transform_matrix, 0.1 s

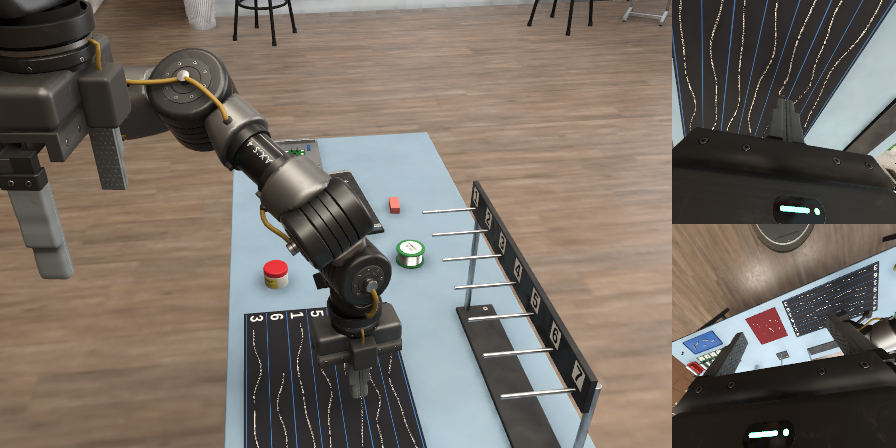R 448 -95 1338, 0 0 -100, 0 100 0, 110. L 653 128 919, 4 0 -100, 96 29 4, 0. Camera 658 -504 1602, -4 83 -55, 100 5 -1
right matrix: -1.000 0.001 -0.001 0.448 0.001 1.000 0.001 -0.095 0.001 0.001 -1.000 1.338; gripper: 0.110
left matrix: -0.291 0.956 0.040 0.653 0.957 0.291 0.002 0.128 -0.009 0.039 -0.999 0.919; gripper: 0.000

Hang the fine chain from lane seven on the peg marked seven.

right matrix: -1.000 0.001 0.000 0.447 0.001 1.000 0.001 -0.095 0.000 0.001 -1.000 1.338
left matrix: -0.196 0.971 0.135 0.653 0.980 0.199 -0.010 0.125 -0.037 0.131 -0.991 0.970
